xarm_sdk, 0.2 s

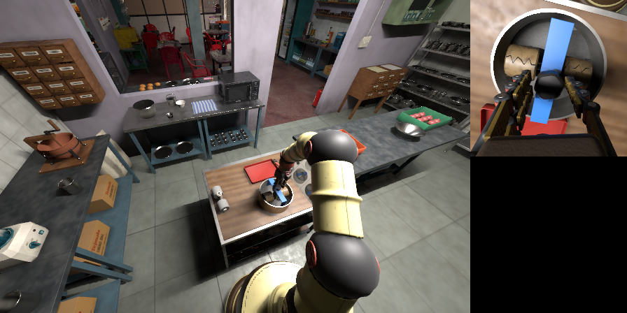R 602 -100 172, -1 0 -100, -55 84 0, 52. Base. Camera 60 188 1026, 69 -2 -72, -3 -100 0
arm.set_servo_cartesian([602.1, -100.1, 171.6, 179.7, -0.3, -146.9])
arm.set_gripper_position(335)
base.move(0.0, 0.0, 0.0)

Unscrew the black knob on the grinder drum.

arm.set_servo_cartesian([601.9, -99.9, 172.1, 179.7, -0.4, -166.7])
arm.set_gripper_position(78)
